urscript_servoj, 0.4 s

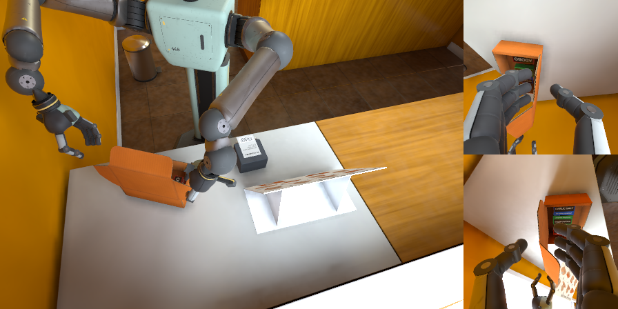R joints 129 36 -126 87 -54 37 -30, 639 -185 1065, 16 35 -92, -99 6 -15, 41, tips 0 -30 145, 23 28 147, 0 28 147, -23 28 147. L joints 117 21 -131 60 -57 58 -41, 673 166 1016, -7 -41 -91, 100 -1 -7, 28, tips 0 24 145, 23 -22 146, 0 -22 146, -23 -22 146. Torso joints 676. Base. Camera 1002 335 1713, -56 -9 -82, -20 98 4
servoj([2.2526, 0.6228, -2.2060, 1.5144, -0.9475, 0.6482, -0.5186]) # right
rq_move(173) # right
set_thumb([0.000, -0.030, 0.145]) # right
set_index([0.023, 0.028, 0.147]) # right
set_middle([0.000, 0.028, 0.147]) # right
set_ring([-0.023, 0.028, 0.147]) # right
servoj([2.0424, 0.3662, -2.2912, 1.0425, -1.0010, 1.0084, -0.7223]) # left
rq_move(198) # left
set_thumb([0.000, 0.024, 0.145]) # left
set_index([0.023, -0.022, 0.146]) # left
set_middle([0.000, -0.022, 0.146]) # left
set_ring([-0.023, -0.022, 0.146]) # left
set_torso([0.676])
set_base([0.000, 0.000, 0.0000])

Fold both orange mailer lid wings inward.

servoj([2.0859, 0.5236, -2.2529, 1.2244, -0.9744, 0.8730, -0.7028]) # right
rq_move(174) # right
set_middle([0.000, 0.029, 0.146]) # right
set_ring([-0.023, 0.029, 0.147]) # right
servoj([2.0450, 0.3710, -2.2868, 1.0517, -1.0025, 1.0027, -0.7203]) # left
set_index([0.023, -0.022, 0.147]) # left
set_base([0.000, 0.000, -0.0004])
